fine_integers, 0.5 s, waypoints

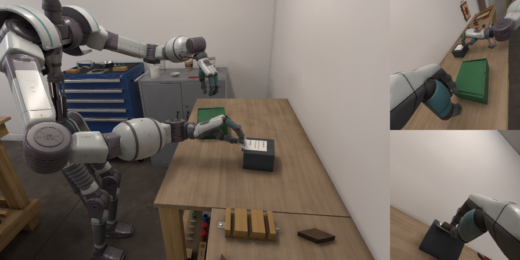R 814 -268 95, 81 -15 -57, 56 -12 82, 0, tips 22 50 153, 30 66 154, 5 67 154. L 688 142 158, -1 0 -100, -67 74 0, 30, tips 21 -33 153, 30 -83 154, 6 -83 155. Base. Camera 732 -1095 559, -9 89 -45, 100 7 -6
81372,-26763,9497,17691,14509,7729,0,2192,4956,15264,3013,6609,15442,548,6704,15382,68825,14249,15834,11272,-29269,-12,3013,2148,-3259,15325,2955,-8320,15449,594,-8303,15456,0,0,0

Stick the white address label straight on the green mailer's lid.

80726,-26641,11949,17709,14535,7710,0,2274,5735,15003,2977,6027,15222,564,6526,15293,68896,14244,15814,11395,-29216,46,2993,2160,-3225,15315,2958,-8373,15451,590,-8355,15459,19,9,0
